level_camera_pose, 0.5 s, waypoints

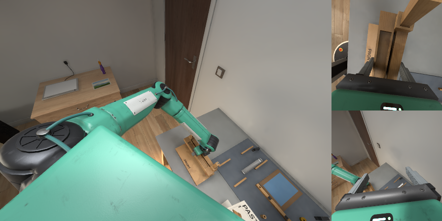R 507 258 57, 11 43 89, 99 -2 -12, 110. L 215 800 307, -9 98 15, 89 1 46, 71. Base. Head 32 50. Camera 934, 0 77 64, 100 0 0
R627564264511543589599498488110 L554700327491598515589501546071 B500500500 E500500

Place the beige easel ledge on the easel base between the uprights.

R627564264512543589599498488110 L554711327491598515589501546061
